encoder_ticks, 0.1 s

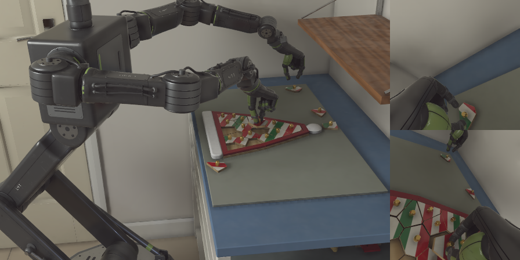R joints 85 -7 -96 69 72 -49 25, 483 217 71, 0 0 -100, 53 85 0, 1, tips 15 34 124, 16 55 126, 7 45 63, -10 42 56, -22 42 51. L joints 95 69 -111 63 78 -44 36, 546 615 70, 0 -1 -100, -84 -54 1, 13, tips 16 -27 124, 15 -66 126, 7 -44 74, -10 -40 66, -21 -39 59. Torso joints 353. Base. Camera 713 -1231 757, -26 86 -44, 96 27 -4
3015,1969,961,2836,2869,1490,2334,1,15,34,124,16,55,126,7,45,63,-10,42,56,-22,42,51,3132,2838,781,2763,2938,1548,2457,13,16,-27,124,15,-66,126,7,-44,74,-10,-40,66,-21,-39,59,353,0,0,2048

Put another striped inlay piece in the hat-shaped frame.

2988,1951,976,2796,2890,1503,2241,0,17,48,120,19,41,121,7,45,62,-10,42,57,-21,41,51,3107,2823,788,2713,2993,1574,2383,13,16,-27,124,15,-67,126,7,-44,74,-10,-40,65,-21,-39,59,353,0,0,2048
